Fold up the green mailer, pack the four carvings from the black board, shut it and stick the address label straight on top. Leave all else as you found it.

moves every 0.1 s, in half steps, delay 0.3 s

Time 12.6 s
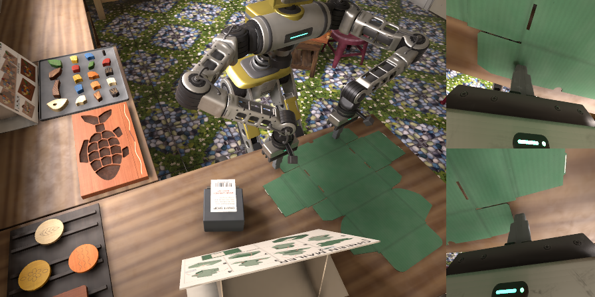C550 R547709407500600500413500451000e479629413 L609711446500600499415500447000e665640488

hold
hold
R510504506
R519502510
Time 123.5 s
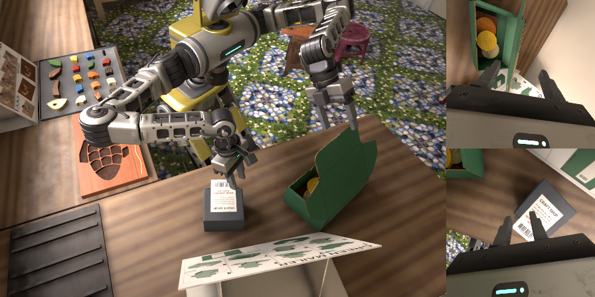C550 R512680371522596485444500417034e428624374 L579640391542578454553438442076e588601481

R572514476470520462500 L429528594495500496500
R565512478472518465500 L434526587498500496500
R543506487482512476500 L459516555
hold
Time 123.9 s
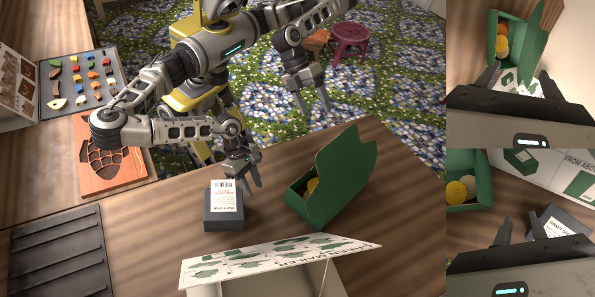C550 R526683366539583461433497426034e435624371 L565643410545573449549432445076e591597488

L499502503
L501502502500498500500
hold
hold
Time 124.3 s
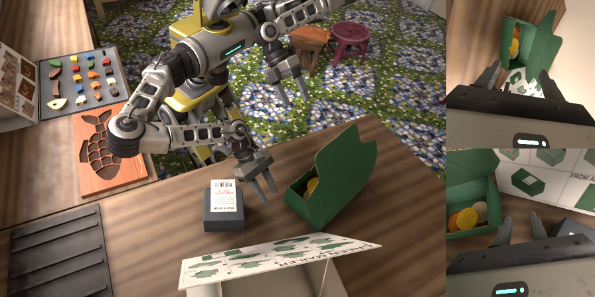C550 R535685363548570447426500433034e443627369 L556646421546572448548430446076e590595489

R529506519
R560512538e588496490
R574516546500502500500e605494492
R568514540
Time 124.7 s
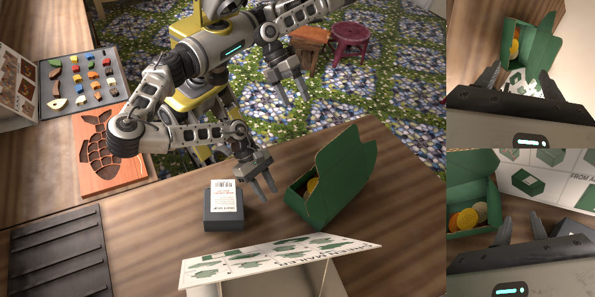C550 R535685363549570447426500433034e442627369 L556647422547572448548430447076e590595489

R554518523
R541524505
R530528488500500500500
R523532480
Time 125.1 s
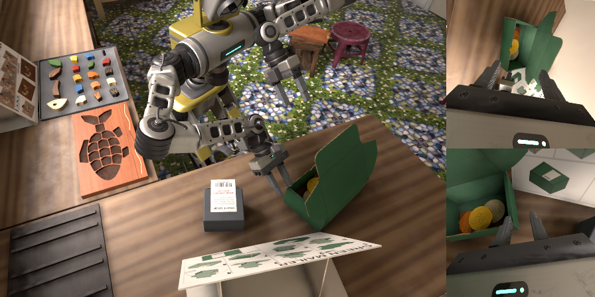C550 R549688371548569446425500433034e462627367 L556646422547572448548430447076e590595489

R521534477
R520530478
R512518484
hold
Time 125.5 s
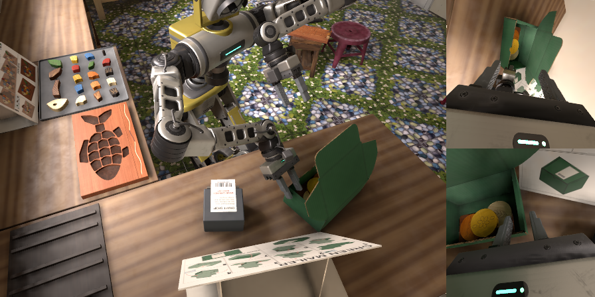C550 R556695369548570446425500434034e471631368 L556647422547572448548430447076e590595489

hold
hold
R500500500498500501466
hold
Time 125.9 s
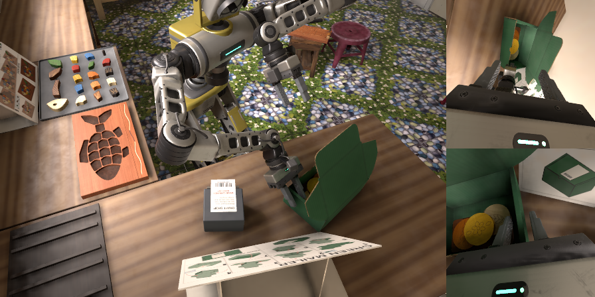C550 R559698366548570446425500434034e471633368 L556647422547572448548430447076e590595489

R500500500500500500500
hold
hold
hold
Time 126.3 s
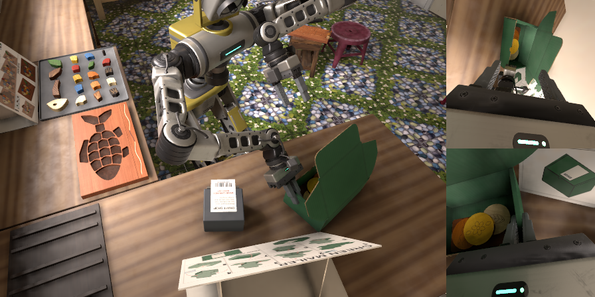C550 R559698366548569446425500434009e472633368 L556647422547572448548430447076e590595489

R493500508e500492500
R479500523
R467500536
R465500540
R465500540
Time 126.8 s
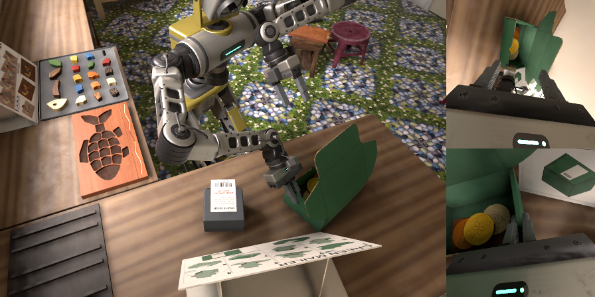C550 R558698367548569446425500434008e472632368 L556647422547572448548430447076e590595489

R464500538e489502497
R464500538e492498498
R466500537e492500498
R466500537500498500500e496502500
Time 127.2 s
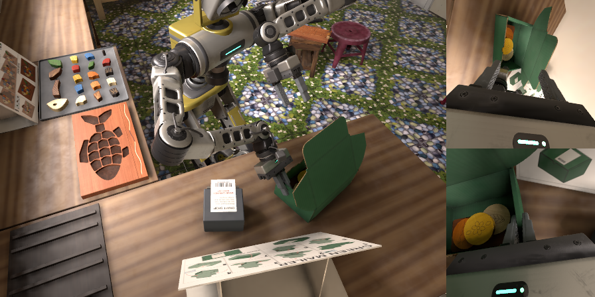C550 R551698375548569446425500434008e469633368 L556647422547572448548430447076e590595489

R466500537
R474500531
R487500514
R497500504
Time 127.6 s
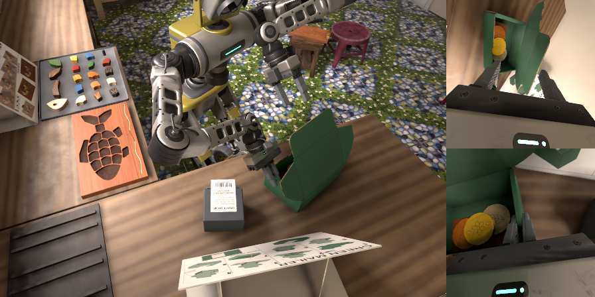C550 R543698383548569446425500434008e467633367 L556647422547572448548430447076e590595489

hold
hold
L516516480504502503500
L533532461507502505500
L541540454509500509500
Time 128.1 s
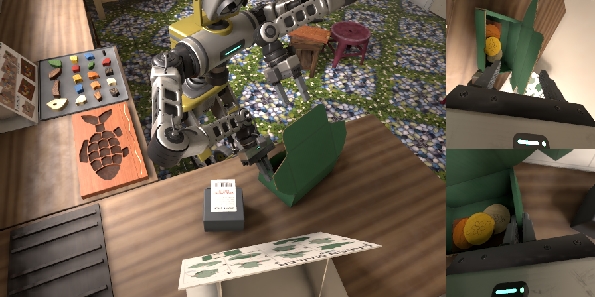C550 R540698387548569446425500433008e467634367 L556647422547572448548430447076e590595489

L539538455508500507500
L540536457508500507500
L537534459507500508500
L522522474
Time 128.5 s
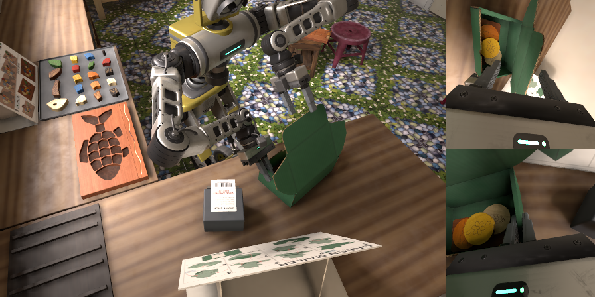C550 R540698387548569446426500433008e467634367 L561652415544576452550435443076e592600487

L507508492
hold
hold
L500498500500500500460
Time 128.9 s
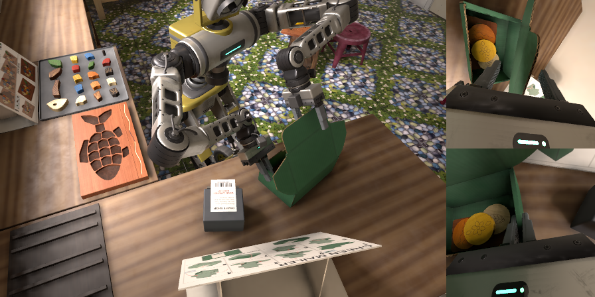C550 R540698387548569446426500433008e467634367 L569659407540580456553440440076e594606485

L500498500500500500460
L500500500500500500460
L500500500500500500464
hold
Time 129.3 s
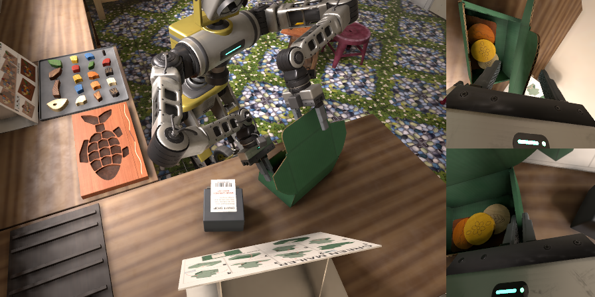C550 R540698387548569446426500433008e467634367 L569659407540580455553440440065e594606485

hold
hold
hold
L503498496
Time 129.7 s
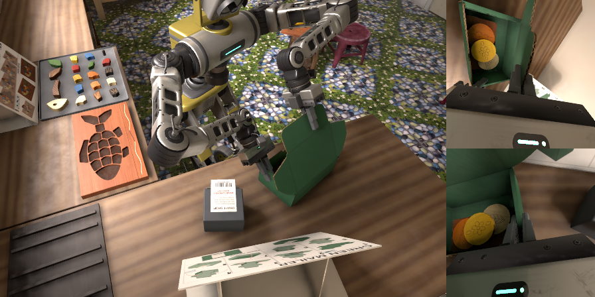C550 R540698387548569446426500433008e467634367 L569659407540580456553440440002e594606485

L515488482496500497500
L531480465492500493500e495492498
L539480455491500491500
L543484453491500491500
L543492453491500491500
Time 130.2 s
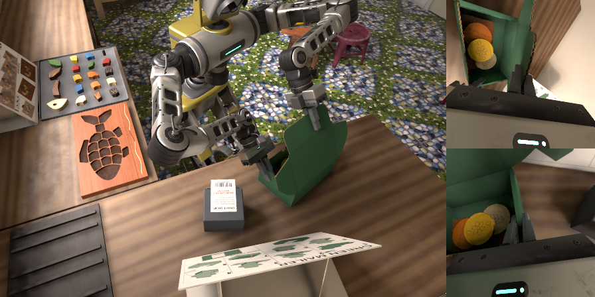C550 R540698387548569446425500433008e467634367 L571657404541579455553439441002e594606485

L543498453490500490500
L543506453490500490500
L542512456491500491500
L540520457492498493500
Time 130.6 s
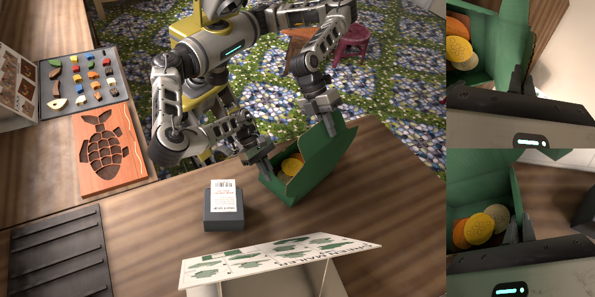C550 R540698387548569446425500434008e467634367 L579655395544575450549433444002e593606483

L536522462494498494500
L511512491500500500500
L483496523505500504500
L468490538509500509500
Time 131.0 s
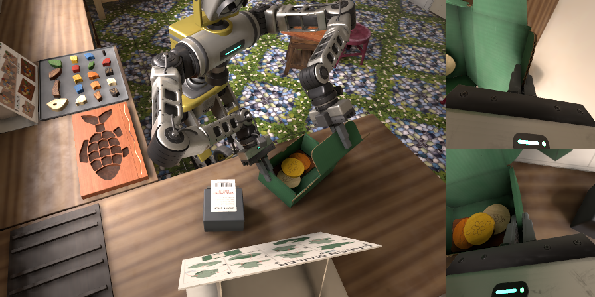C550 R540698387548569446425500434008e467634367 L589657384549568445545427449002e592610479

L465490540513500511500
L465494540514500513500
L467498539513500511500
L480500525
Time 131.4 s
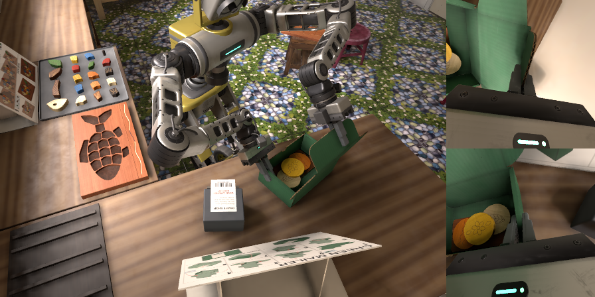C550 R540698387548569446425500434008e467634367 L585655389546573449548431446002e592609481

L491500509
L498500501501500502500
hold
L500500500500500500500
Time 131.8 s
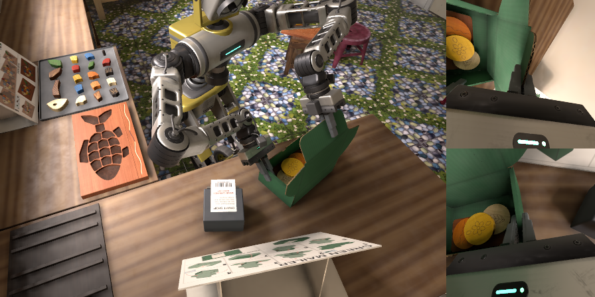C550 R540698387548569446425500433008e467634367 L579654395541579454552438441002e593607483

L500500500500500500540
L500500500500500500540
L500500500500500500540
L500500500500500500534
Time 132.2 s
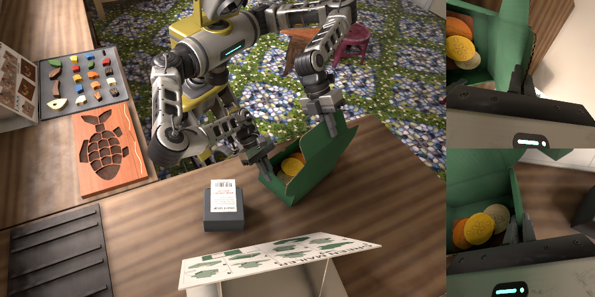C550 R540698387548569446425500433008e467634367 L579654395541579455552439441005e592607483

hold
hold
L496494502
L484468516
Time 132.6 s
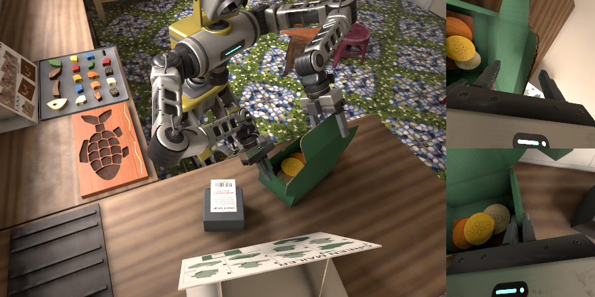C550 R540698387548569446425500433008e467634367 L579654395541579455552439441076e592607483

L470442533
L465430535503504501500e489454522
L470434524511510503500
L484448491526524506500
L497464461540538510500
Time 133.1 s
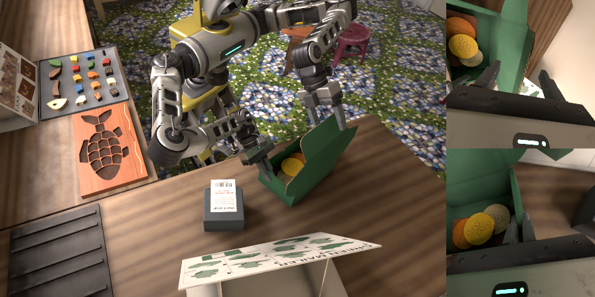C550 R540698387548569446426500433008e467634367 L576648399541579454552439441076e592603485

L503476452541540512500
L506482460535534510500
L506484465530530509500
L505484468526528506500
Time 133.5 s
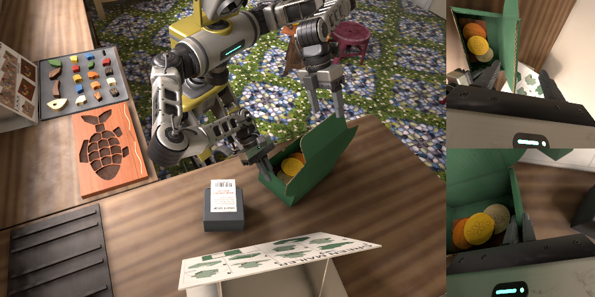C550 R540698387548569446425500433008e467634367 L572636398530588464543453423076e587598482

L503488480516518505500
L501496493505508502500
hold
L502500499
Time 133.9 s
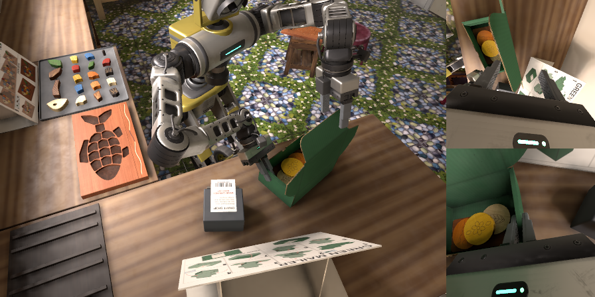C550 R540698387548569446425500433008e467634367 L573632390517597481525477406076e575600469

L502502499
L504520500499498498500
L507540501496498497500
L504542500
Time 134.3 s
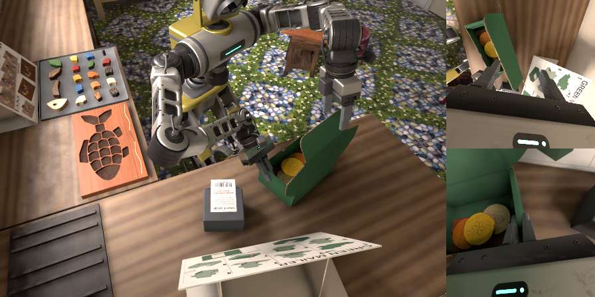C550 R540698387548569446426500433008e467634367 L573632389515597483522480404076e573600467

L499532503500498500500
L495526507502496504500
L490526515503492505500
L489538522506482511500
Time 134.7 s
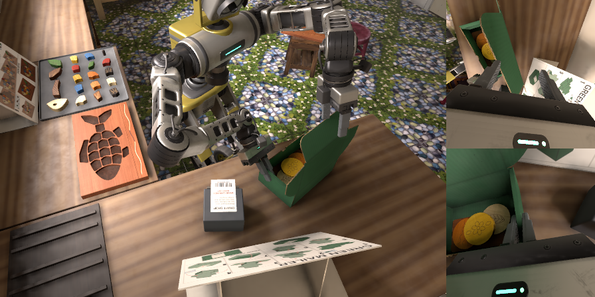C550 R540698387548569446426500433008e467634367 L573639389517597481522478405076e577603468

L489548526508472514500
L496556523509468513500
L503560514509470513500
L513564507510470515500
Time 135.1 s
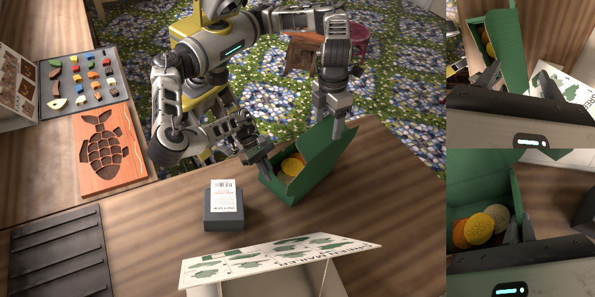C550 R540698387548569446426500433008e467634367 L571646393513598486533483407076e580605469

L519562501509468513500
L525558491508470510500
L527552483506474506500
L520534487503484501500
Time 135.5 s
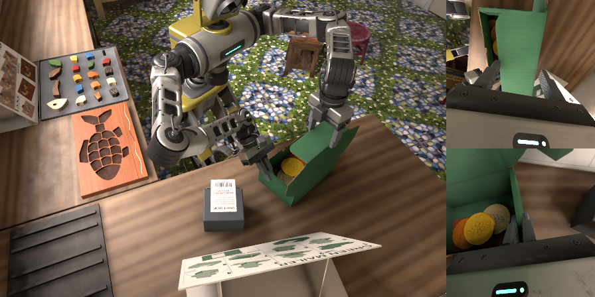C550 R540698387548569446425500433008e467634367 L572658396504600496555494416076e582611469

L509514495
hold
hold
L503506496500500500460
